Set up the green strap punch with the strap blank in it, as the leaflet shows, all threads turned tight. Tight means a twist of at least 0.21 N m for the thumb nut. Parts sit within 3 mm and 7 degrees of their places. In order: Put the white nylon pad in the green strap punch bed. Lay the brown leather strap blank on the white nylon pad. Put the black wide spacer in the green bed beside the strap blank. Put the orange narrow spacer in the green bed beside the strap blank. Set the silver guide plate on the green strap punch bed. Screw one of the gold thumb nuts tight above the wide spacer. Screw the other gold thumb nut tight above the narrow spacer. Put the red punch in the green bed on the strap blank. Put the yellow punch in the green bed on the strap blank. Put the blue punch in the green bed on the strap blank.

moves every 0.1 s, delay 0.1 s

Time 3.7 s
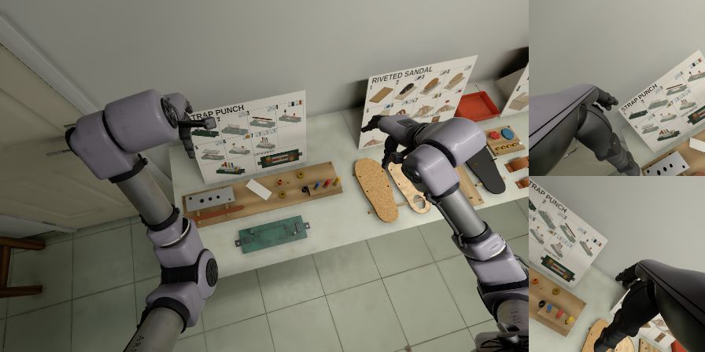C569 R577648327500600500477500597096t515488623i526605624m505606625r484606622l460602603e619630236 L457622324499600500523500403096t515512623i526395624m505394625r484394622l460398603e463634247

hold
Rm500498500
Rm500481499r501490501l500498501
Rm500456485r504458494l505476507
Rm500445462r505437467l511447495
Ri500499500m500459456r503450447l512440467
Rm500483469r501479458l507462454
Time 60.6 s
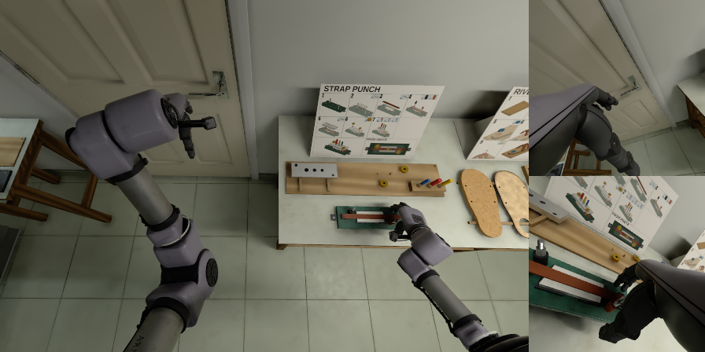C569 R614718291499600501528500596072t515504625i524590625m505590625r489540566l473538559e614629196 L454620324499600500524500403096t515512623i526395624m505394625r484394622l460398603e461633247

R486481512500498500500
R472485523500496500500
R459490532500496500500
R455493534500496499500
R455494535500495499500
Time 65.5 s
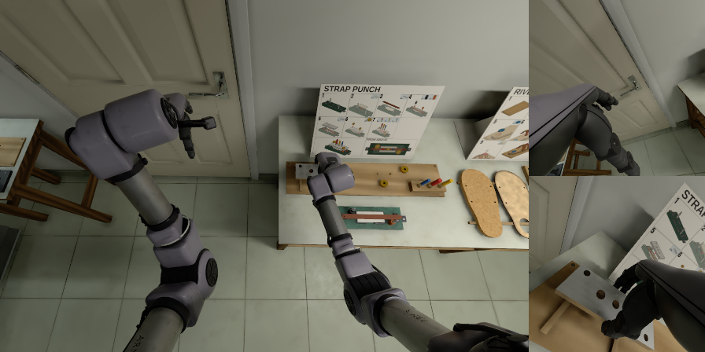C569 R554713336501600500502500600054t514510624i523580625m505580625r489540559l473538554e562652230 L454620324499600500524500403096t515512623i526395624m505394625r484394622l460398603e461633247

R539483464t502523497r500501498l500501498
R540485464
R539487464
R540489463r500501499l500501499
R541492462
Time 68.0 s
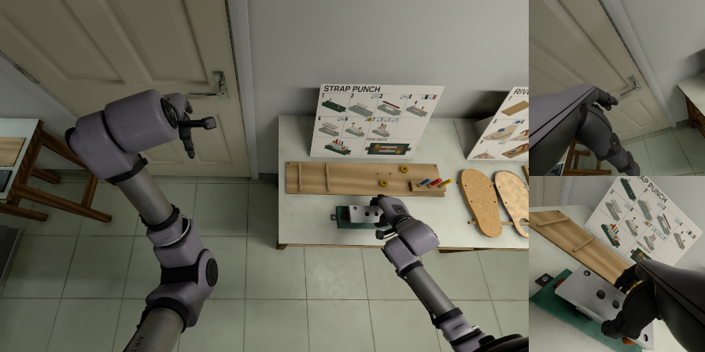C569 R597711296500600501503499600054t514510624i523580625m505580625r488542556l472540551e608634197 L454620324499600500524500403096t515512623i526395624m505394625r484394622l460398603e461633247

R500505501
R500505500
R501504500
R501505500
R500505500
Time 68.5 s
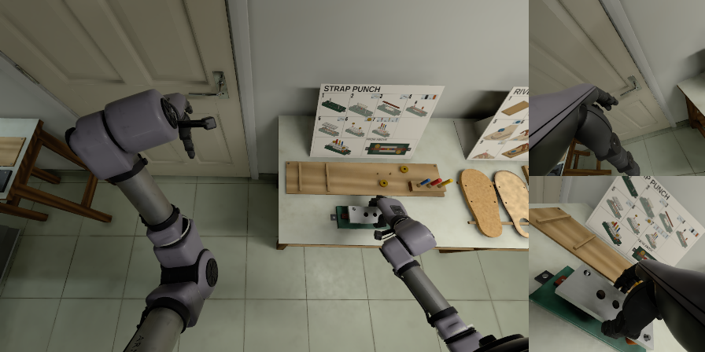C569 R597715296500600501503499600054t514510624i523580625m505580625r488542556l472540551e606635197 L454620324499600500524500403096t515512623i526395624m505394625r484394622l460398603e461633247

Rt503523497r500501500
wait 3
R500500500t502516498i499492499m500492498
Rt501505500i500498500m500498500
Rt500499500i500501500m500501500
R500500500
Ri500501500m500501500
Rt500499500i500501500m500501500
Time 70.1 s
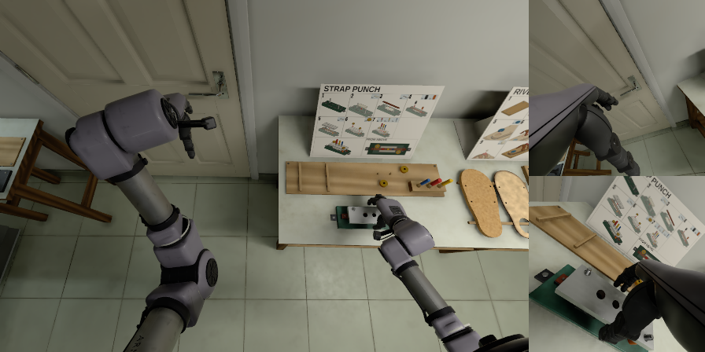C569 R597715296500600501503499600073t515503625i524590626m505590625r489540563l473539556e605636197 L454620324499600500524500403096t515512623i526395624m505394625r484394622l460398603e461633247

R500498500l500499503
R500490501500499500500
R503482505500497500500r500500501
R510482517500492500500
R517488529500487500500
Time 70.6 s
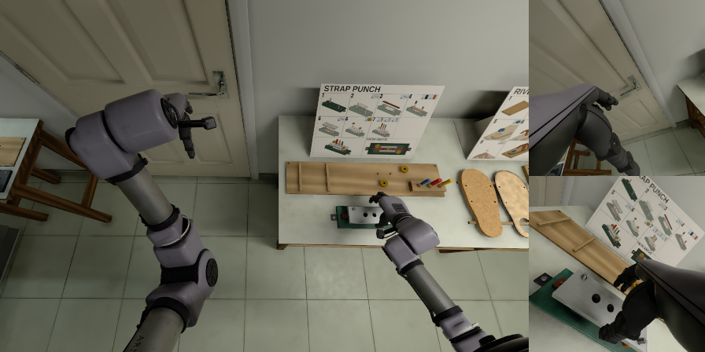C569 R598710299500600501498499600072t515503625i524590626m505590625r489540566l473538559e611632200 L454620324499600500524500403096t515512623i526395624m505394625r484394622l460398603e461633247

R521493537500484500500
R523496539500483500500
R523499540500482500500
R522501538499483500500
R520503535499484500500
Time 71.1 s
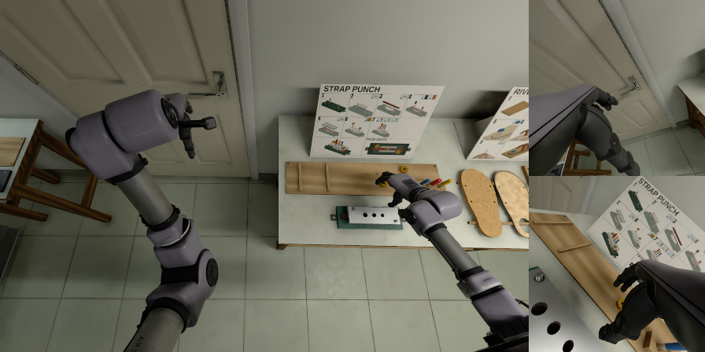C569 R608708317500600501471499596072t515503625i524590626m505590625r489540566l473538559e619629216 L454620324499600500524500403096t515512623i526395624m505394625r484394622l460398603e461633247

R518505531500486500500
R512508522500489500500
R508509515500492500500
R503506507
hold
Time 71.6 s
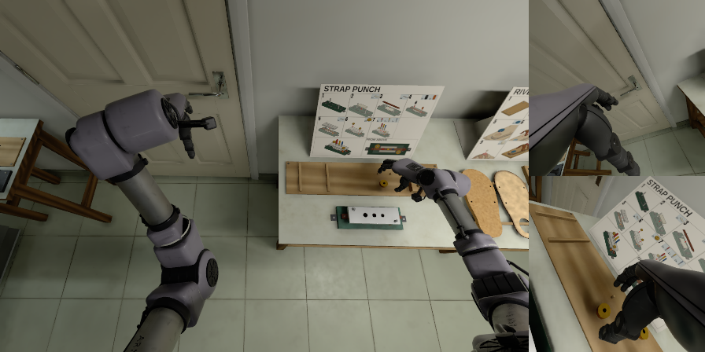C569 R615712329499600500452500588072t515503625i524590626m505590625r489540566l473538559e615630237 L454620324499600500524500403096t515512623i526395624m505394625r484394622l460398603e461633247

hold
hold
R500503500t500501500i500499500m500498500
R500507500t500505500i500495500m500494500
R500510500500499500500t500508500i499492500m500491500
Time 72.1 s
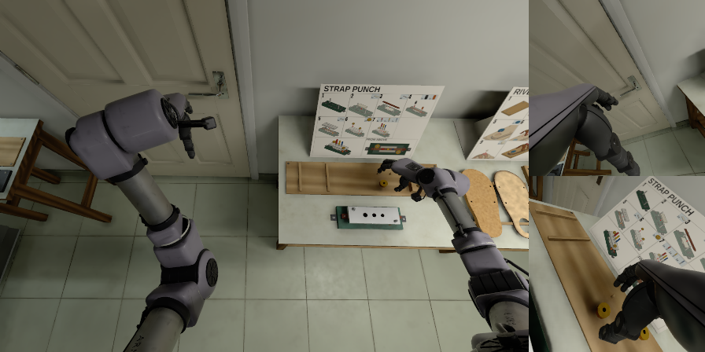C569 R616713329500600500452500588069t515504625i524589626m505588625r489540566l473538559e614631237 L454620324499600500524500403096t515512623i526395624m505394625r484394622l460398603e461633247

R500510500t500511500i499490500m500490500
R501510500t500511500i499489500m500490500
R501510500t500509500i500495500m500495500
R501511500t500503500i500496500m500496500
R500512500t500498500m500499500
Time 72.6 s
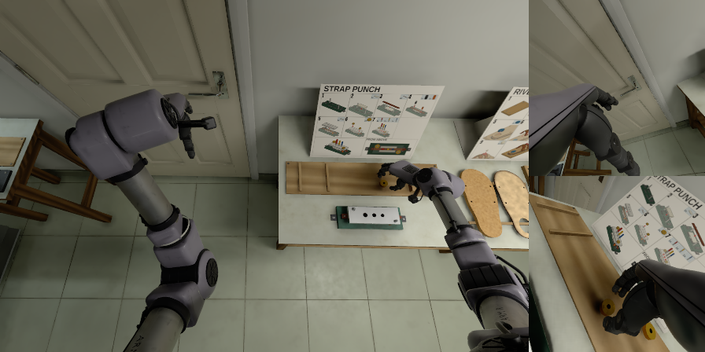C569 R616718329500600500451500587044t515518625i523577626m505576625r489540566l473538559e612632240 L454620324499600500524500403096t515512623i526395624m505394625r484394622l460398603e461633247

R499510500t501504499i500495499m500496499r500500499
R500507500t500501500i500499500m500499500r500501500
R500506500t500504500i500498500m500498500
R500506500t500499500i500501500m500501500r500500501
Rm500501500
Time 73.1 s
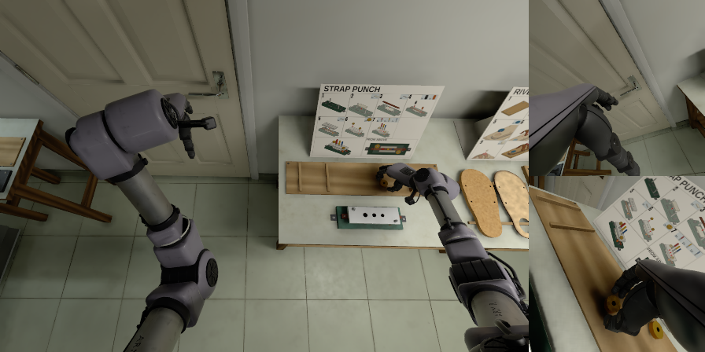C569 R616723329500600500451500587038t515520624i523573625m505573625r489540566l473538559e608634243 L454620324499600500524500403096t515512623i526395624m505394625r484394622l460398603e461633247

Rt500499500
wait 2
Rt500503500i500497500m500497500
Rt500505500i500496500m500495500
Rt500505500i500496500
Rt500504500i500496500m500495500
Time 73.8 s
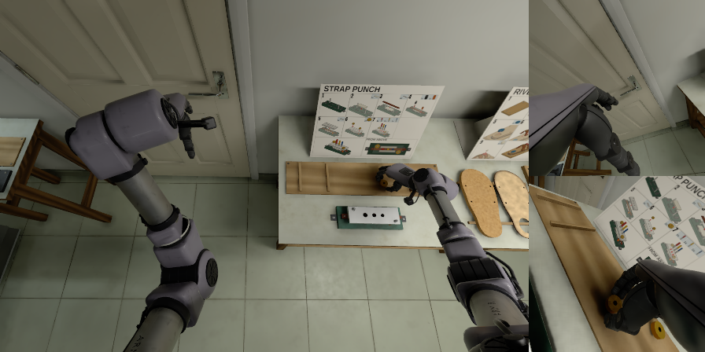C569 R616723329500600500451500587032t515523624i523570625m505570625r489540566l473538559e608634243 L454620324499600500524500403096t515512623i526395624m505394625r484394622l460398603e461633247

Rt500504500i500496500m500495500
Rt500504500i500496500m500495500
Rt500504500i500496500m500495500
Rt500501500i500501500m500495500
R500501500t500504499i500499499m500499499r500500499
Rt501512497i500495499m500496498r500500497l500500499
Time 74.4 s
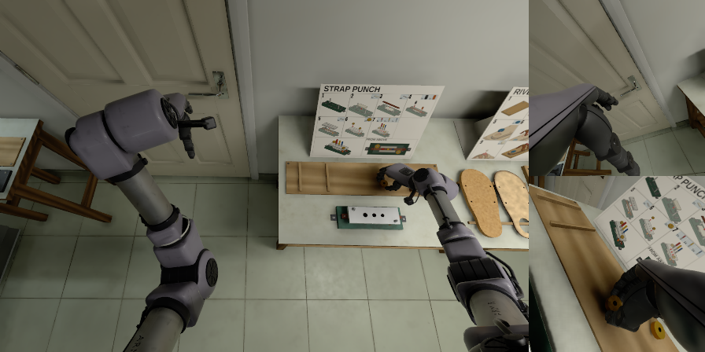C569 R616723329500600500451500587024t515526625i522567625m505564626r489540566l473538559e608634243 L454620324499600500524500403096t515512623i526395624m505394625r484394622l460398603e461633247

Rt501515496i499493499m500495498l500500497
Rm500494498r500500497
R499494500500499500500t501514496i499493498m500493497r500500497
R498485498500496500500i499492498r500500497l500500498
R492477493500492500500t502514496r500500497l500500498
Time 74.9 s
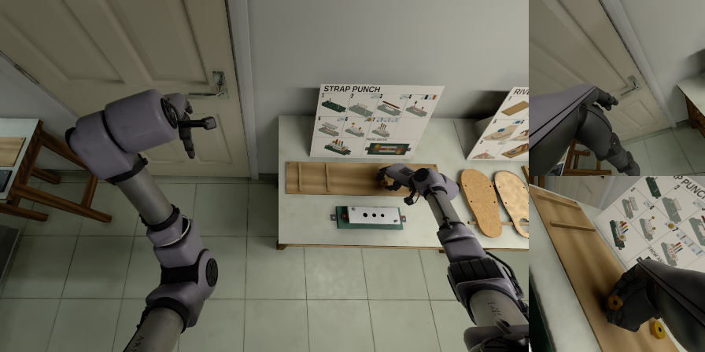C569 R615723329500600500451500587021t515529624i522566625m505564625r489540562l473538556e608634243 L454620324499600500524500403096t515512623i526395624m505394625r484394622l460398603e461633247

R482475486500486500500t502515496r500500497l500500498
R473478479500482500500t502516496i499492498m500493498l500501498
R469481476500481500500t502518495i499491497m500492497r500501497l500501498
R468485476500481501500t502519494i499490497m500491497l500501498
R468487475500481501500l500501498
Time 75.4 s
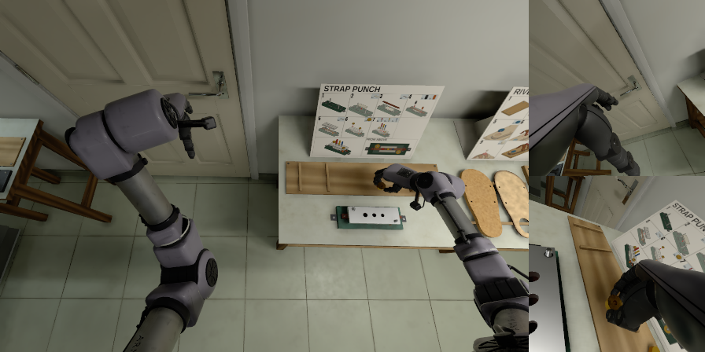C569 R604710320501600501429500570021t515529624i522566625m505564625r488541557l473539553e618629230 L454620324499600500524500403096t515512623i526395624m505394625r484394622l460398603e461633247

R467489475499481501500r500501499
R467491475499481501500r500502499l500501499
R467493475500481501500
R469495476500482501500
R472499478499484500500
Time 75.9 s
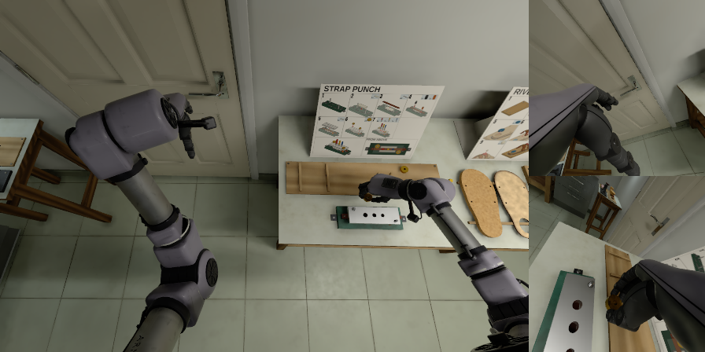C569 R589706308500600501411500546021t515529624i522566625m505563625r488543556l472540551e619628225 L454620324499600500524500403096t515512623i526395624m505394625r484394622l460398603e461633247

R478503484499488500500
R486504490500492501500
R494502496500496501500
hold
hold
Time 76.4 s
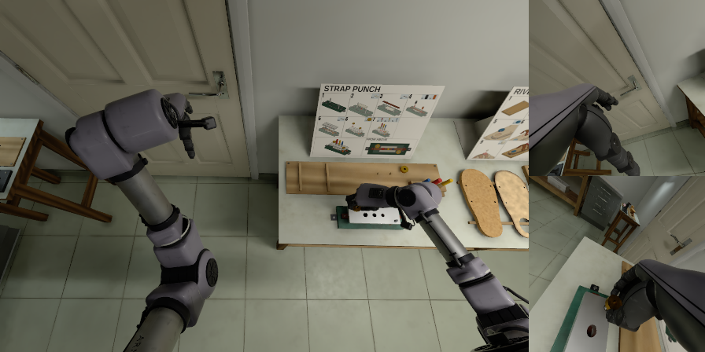C569 R579706301500600500404500528021t515529624i522566625m505563625r488543556l472540551e616632221 L454620324499600500524500403096t515512623i526395624m505394625r484394622l460398603e461633247

hold
R500501500
R500502500
R500503500
R500502501
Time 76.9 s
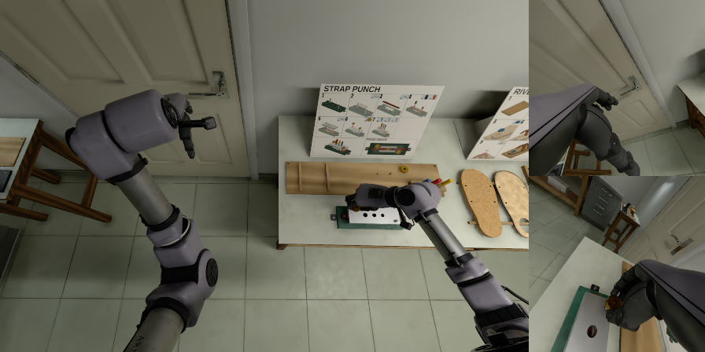C569 R579707301499600500404499528021t515529624i522566625m505563625r488543556l472540551e615632222 L454620324499600500524500403096t515512623i526395624m505394625r484394622l460398603e461633247

R500502501
R500502500
R500503499
R500504500
R500505500
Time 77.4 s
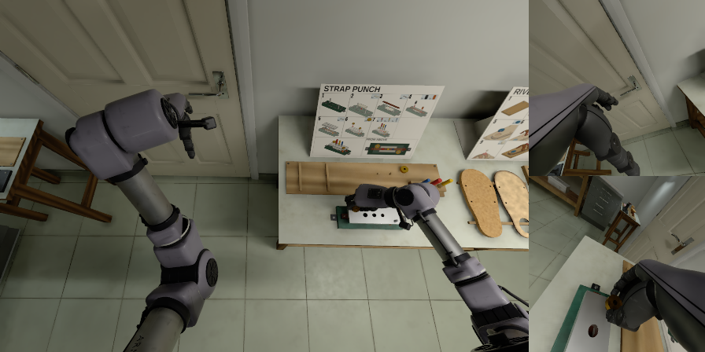C569 R579708301500600500404500528021t515529624i522566625m505563625r488543556l472540551e614633222 L454620324499600500524500403096t515512623i526395624m505394625r484394622l460398603e461633247

R500506500
hold
R500502500
R500500500
hold
hold
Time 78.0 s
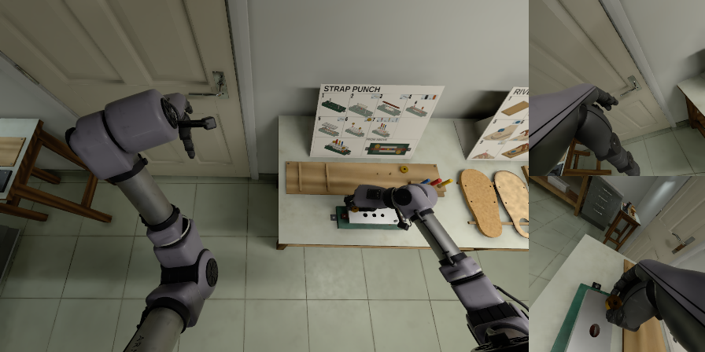C569 R579710301499600500404499528021t515529624i522566625m505563625r488543556l472540551e613634222 L454620324499600500524500403096t515512623i526395624m505394625r484394622l460398603e461633247

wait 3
R500500500500500499500t502512497i499493498m500494498
R499500500t500503500i500498500m500499500
R497500501t500499500i500501500m500501500
R494500502
R491500503t500500499i500502500m500501500
R489500502m500502500
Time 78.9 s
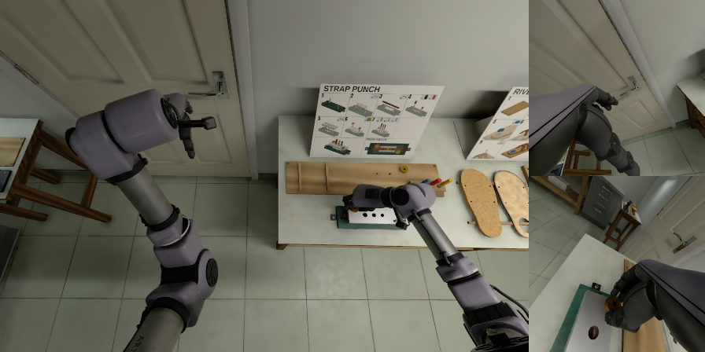C569 R578710302501600500404501528028t515522625i522567625m505564625r488543556l472540551e611636222 L454620324499600500524500403096t515512623i526395624m505394625r484394622l460398603e461633247

R486500497t500502499i500504500m500504500
R482500491t501501499i501507500m500509500r500498504l500499503
R478501493t502501499i501509500m500510500r500499505l500499504
R477501501t503505499i501506500r500499505l500499504
R483499513t501508499i500502500r500499506l500499505
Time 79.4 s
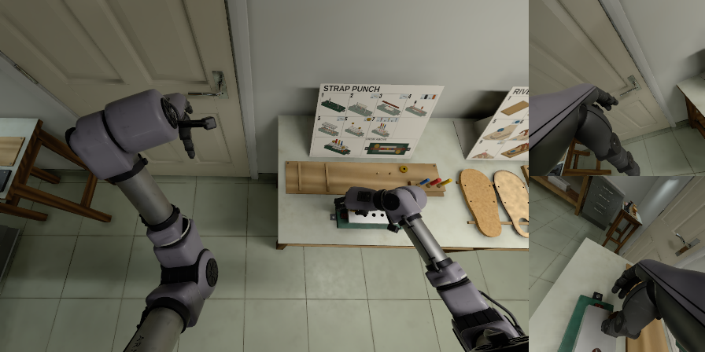C569 R571710299501600500404501528049t516511624i523576625m505574625r488542560l473539554e607638219 L454620324499600500524500403096t515512623i526395624m505394625r484394622l460398603e461633248

R491499521t499509499
R503499524t495508499r500499504l500499503
R513499522l500499502
R520500510t493497501
R520501498t495494501
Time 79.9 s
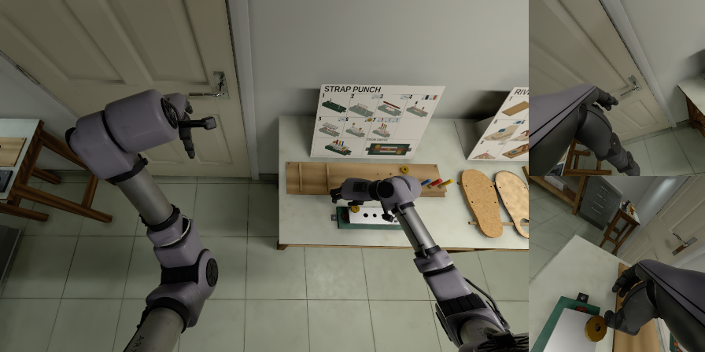C569 R572710308500600500404500528038t515524623i523576625m505576625r489540566l473537559e603640226 L454620324499600500524500403096t515512623i526395624m505394625r484394622l460398603e461633247

R514501487t499494501
R508501480t501493501
R497501477t504494501
R488501480t506497501
R481501490t507502501
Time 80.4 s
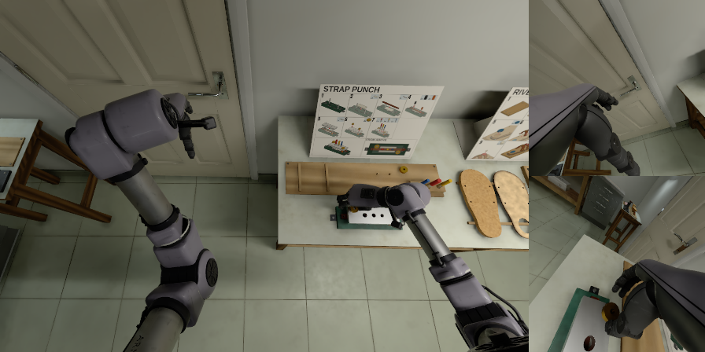C569 R574710300501600500404501527051t512511624i523576625m505576625r489540566l473537559e608637220 L454620324499600500524500403096t515512623i526395624m505394625r484394622l460398603e461633247

R479500502t505506500
R483500513t503509500
R490500520t500511500
R501499523t497511499
R512498522t491507499
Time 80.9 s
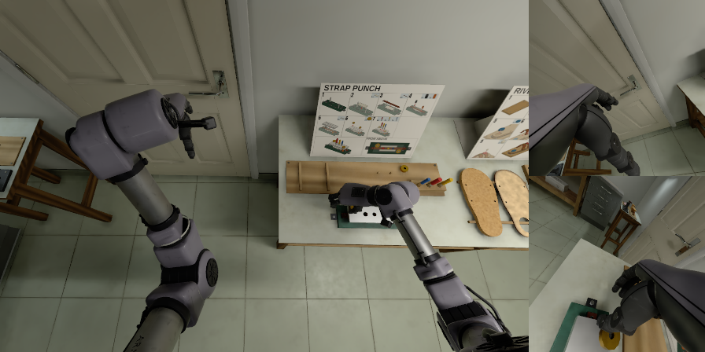C569 R567711303500600499404500528042t524519625i523576625m505576625r489540566l473537559e602641222 L454620324499600500524500403096t515512623i526395624m505394625r484394622l460398603e461632248

R520500512t491499500
R521501499t493495501
R515501487t496492501
R508501480t498492501
R498501478t501492501
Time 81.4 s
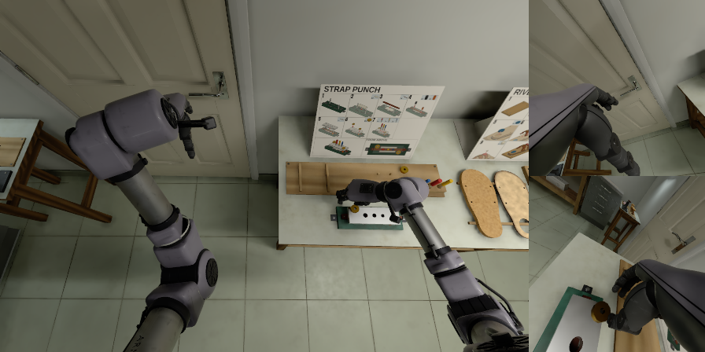C569 R575710304501600501404500528042t508519624i523576625m505576625r489540566l473537559e608638224 L454620324499600500524500403096t515512623i526395624m505394625r484394622l460398603e461633247

R488502480t506495500
R480501489t507500500
R478500501t507505500
R483500512t505510500
R490499521t502512500
